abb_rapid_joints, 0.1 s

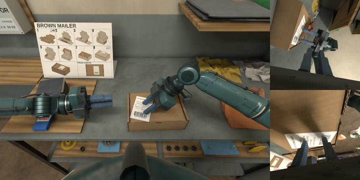R joints 52 39 -61 107 82 -72 144, 425 -46 91, -1 57 -82, -100 -4 -2, 35. L joints 90 61 -127 114 34 33 130, 406 92 155, 21 -97 -10, 15 -7 99, 16. Torso joints 403. Base. Head 0 46. Camera 111 0 512, 70 0 -72, 0 -100 0
T_ROB_R: MoveAbsJ [52.4,38.6,-60.6,107.3,82.2,-71.6,144.5], vmax, fine, tool0;
T_ROB_R: g_MoveTo 35.1;
T_ROB_L: MoveAbsJ [90.5,61.1,-127.3,113.7,34.2,33.4,129.8], vmax, fine, tool0;
T_ROB_L: g_MoveTo 16.0;
Set_torso [403.2];
Set_base [0.0,0.0,0.0];
Set_head [0.0,45.8];

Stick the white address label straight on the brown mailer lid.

T_ROB_R: MoveAbsJ [54.0,42.0,-57.7,108.2,86.6,-74.4,142.6], vmax, fine, tool0;
T_ROB_R: g_MoveTo 49.9;
T_ROB_L: MoveAbsJ [91.4,61.4,-127.5,114.3,33.9,33.0,130.6], vmax, fine, tool0;
T_ROB_L: g_MoveTo 51.5;
Set_base [0.0,-0.1,0.0];
Set_head [0.1,45.7];
